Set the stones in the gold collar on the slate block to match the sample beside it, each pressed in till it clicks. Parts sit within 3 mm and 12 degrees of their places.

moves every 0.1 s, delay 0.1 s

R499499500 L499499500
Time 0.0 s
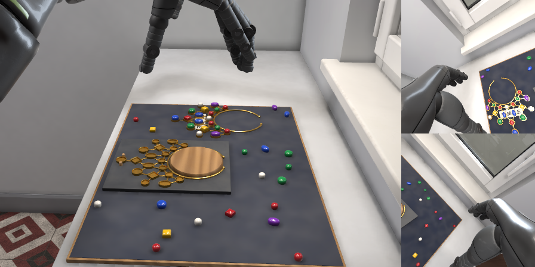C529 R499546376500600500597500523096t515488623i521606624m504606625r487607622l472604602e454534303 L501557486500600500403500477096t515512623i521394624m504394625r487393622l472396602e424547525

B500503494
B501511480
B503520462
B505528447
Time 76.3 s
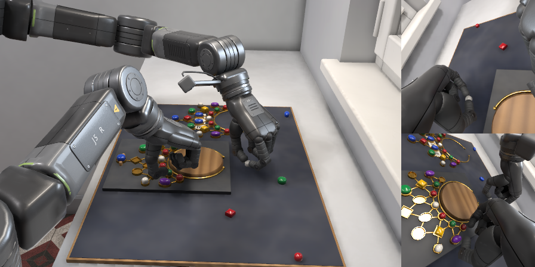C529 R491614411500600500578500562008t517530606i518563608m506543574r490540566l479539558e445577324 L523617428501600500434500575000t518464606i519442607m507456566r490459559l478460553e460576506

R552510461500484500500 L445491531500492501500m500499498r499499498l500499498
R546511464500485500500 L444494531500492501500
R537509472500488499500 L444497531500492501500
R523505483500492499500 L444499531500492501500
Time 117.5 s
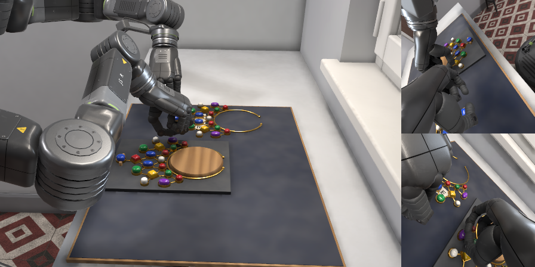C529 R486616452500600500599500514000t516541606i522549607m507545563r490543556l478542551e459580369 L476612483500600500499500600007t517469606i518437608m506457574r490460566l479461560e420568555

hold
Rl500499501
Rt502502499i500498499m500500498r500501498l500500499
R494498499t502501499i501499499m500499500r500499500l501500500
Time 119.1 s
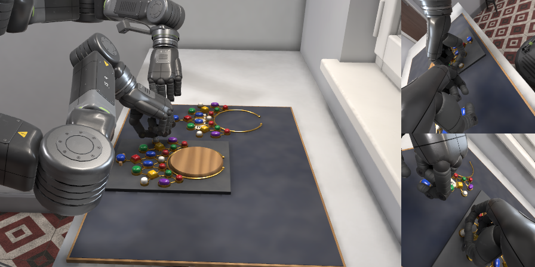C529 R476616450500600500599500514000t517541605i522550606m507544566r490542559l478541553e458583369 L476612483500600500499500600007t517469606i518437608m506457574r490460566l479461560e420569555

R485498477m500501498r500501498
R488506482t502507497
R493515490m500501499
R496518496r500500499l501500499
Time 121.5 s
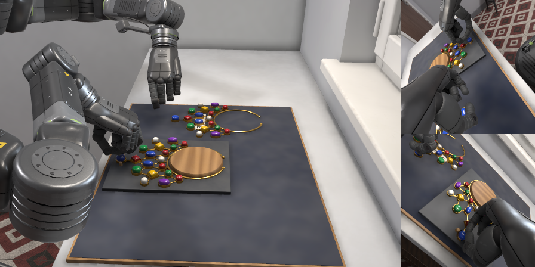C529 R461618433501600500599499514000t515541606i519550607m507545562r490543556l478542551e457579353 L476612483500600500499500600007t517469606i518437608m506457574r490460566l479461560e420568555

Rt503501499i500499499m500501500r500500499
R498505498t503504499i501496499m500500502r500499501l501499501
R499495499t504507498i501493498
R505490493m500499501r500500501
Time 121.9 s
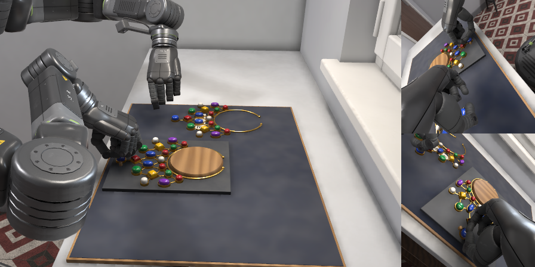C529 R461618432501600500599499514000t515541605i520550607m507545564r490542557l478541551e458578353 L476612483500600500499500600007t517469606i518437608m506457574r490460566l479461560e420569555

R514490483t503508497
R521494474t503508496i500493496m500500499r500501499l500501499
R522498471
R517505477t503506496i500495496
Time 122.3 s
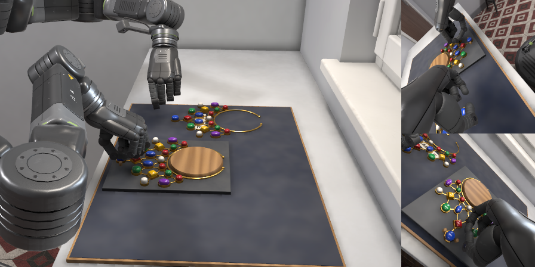C529 R467616426500600500599500514000t516541606i522549607m507545563r490543556l478542551e456576346 L476612483500600500499500600007t517469606i518437608m506457574r490460566l479461560e420568555

R508515487t503505497i498497498m500500501l500500501e493503485
R501517496r500499501l500499501
R498512498m500500499r500500499l500499500
R499505498t504508497i500494497m500500499r500500499
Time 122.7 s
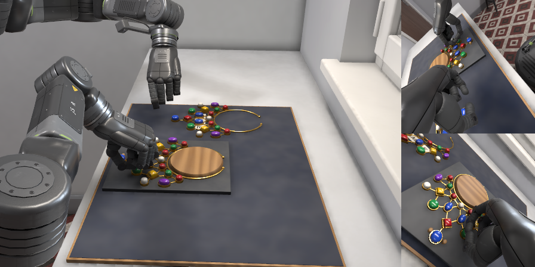C529 R471618423502600501599498514000t515541604i521550606m507545564r490543557l478541551e454576339 L476612483500600500499500600007t517469606i518437608m506457574r490460566l479461560e420568555

R499495497l501501499
R503490492
R508490483t504508497
R510494478
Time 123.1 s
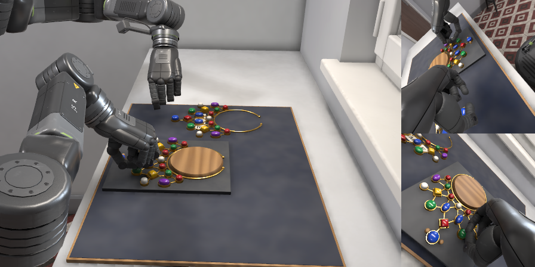C529 R472616421500600500599500514000t514541605i519550607m507545563r490543556l478542550e454575339 L476612483500600500499500600007t517469606i518437608m506457574r490460566l479461560e420569555

R510498476
R508505481
R503515489
R499518496t504506497i501495497m500501499r499501499l500500499e495506496
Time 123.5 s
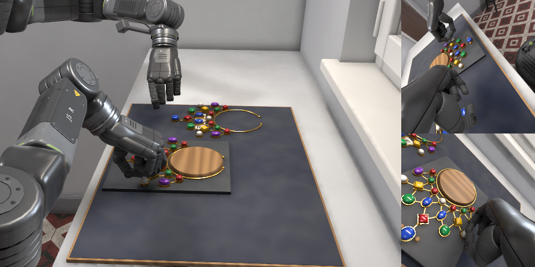C529 R475617413500600500599500514000t514541606i519550607m507545563r490543556l478542550e450574330 L476612482500600500499500600007t517469606i518437608m506457574r490460566l479461560e420568555

Rt503501500i500499500m500500499l499500500e498503499
R498505498t504504499i501496499m500499502r500499502l500499502
R499495499t504507498i501493498m500499502
R499491500i501493497m500500501r500500501l501500501
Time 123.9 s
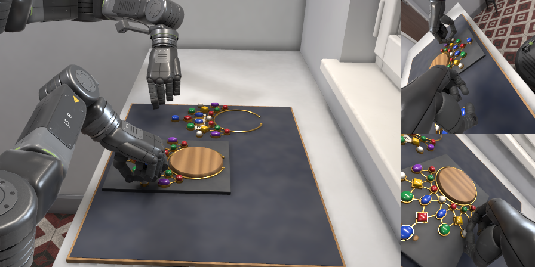C529 R476618413501600501599499514000t515541605i520551606m507544563r490543556l478542551e449574329 L476612483500600500499500600007t517469606i518437608m506457574r490460566l479461560e420568555

R499491501
R498494500r500501499l500500499
Rt504508496m500500499r500500499l500500499
hold
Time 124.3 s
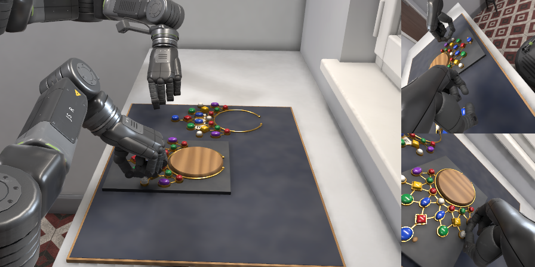C529 R475616413500600500599500514000t515541606i519550607m507545563r490543556l478542551e449573330 L476612483500600500499500600007t517469606i518437608m506457574r490460566l479461560e420568555

R499498497t504507496 L499497499t500503500i499497500
R498493485t503501500i500501498m500500502r500499502l501500501 L497484497t500508500i499492500
R495485471t502490501i498514501m500499504r500499504l501499503 L494469495t499511500i499489500
R493479456t501479501i497521501m500499509r500498508l501498507 L492462494
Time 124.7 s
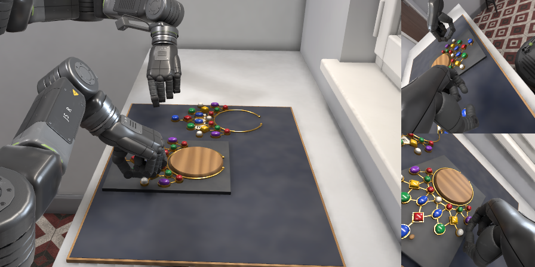C529 R475614410500600500599500514000t515541606i519552607m507545564r490542557l478542551e449572328 L476609482500600500499500600015t517474606i517432608m506457574r490460566l479461560e420568555

R492476448t500480501i497520501m500499505r500499505l500498504e464479453 L493467495
R492476444i499512500m499500506 L495480497
R492478444t500496499m499500504r500500502l500500502
R492481443
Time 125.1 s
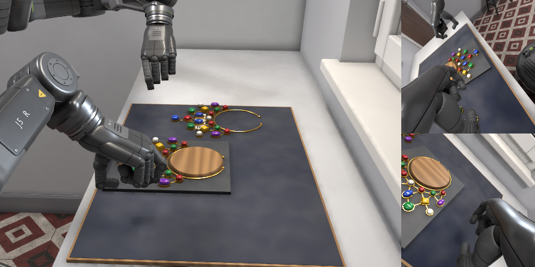C529 R473606390501600500599499514023t516520607i517574608m506543572r490541563l478539556e436566311 L473598481500600500499500600024t516480606i517426608m506457574r490460566l479461560e420565555

R491484442r500500502
R491486441500499500500l501500501
R491489443r500499501
R493492451l500500501
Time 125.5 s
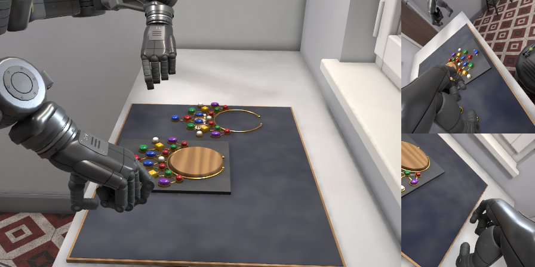C529 R470600368501600501599499515024t516520606i517575608m506543574r490541565l479539559e412560295 L473598481500600500499500600024t516480606i517426608m506457574r490460566l479461560e420565555

R495495464
R497496480
hold
hold
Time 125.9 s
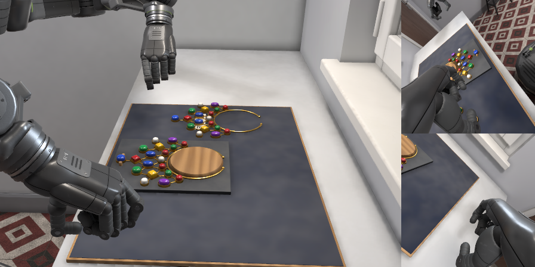C529 R469598356501600501599499515024t516520606i517575608m506543574r490540566l478539559e395557290 L473598481500600500499500600024t516480606i517426608m506457574r490460566l479461560e421565555

hold
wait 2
R499500501
hold
hold
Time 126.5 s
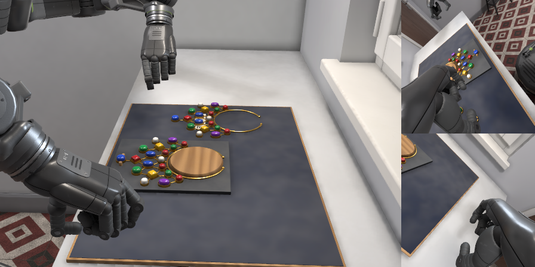C529 R469598356501600501599499515024t516520606i517575608m506543574r490540566l478539559e394557290 L473598481500600500499500600024t516480606i517426608m506457574r490460566l479461560e421565555

hold
hold
hold
hold
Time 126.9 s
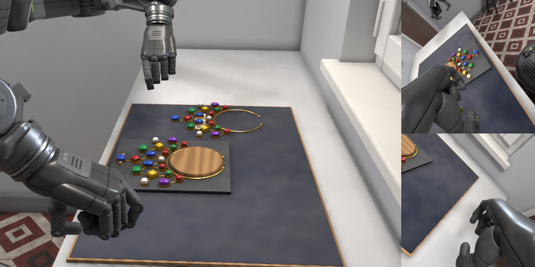C529 R469598356501600501599499515024t516520606i517575608m506543574r490540566l478539559e395557290 L473598481500600500499500600024t516480606i517426608m506457574r490460566l479461560e421565555

hold
hold
hold
hold
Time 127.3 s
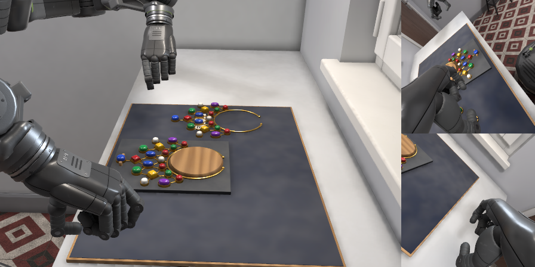C529 R469598356501600501599499515024t516520606i517575608m506543574r490540566l478539559e395557290 L473598481500600500499500600024t516480606i517426608m506457574r490460566l479461560e421565555

done
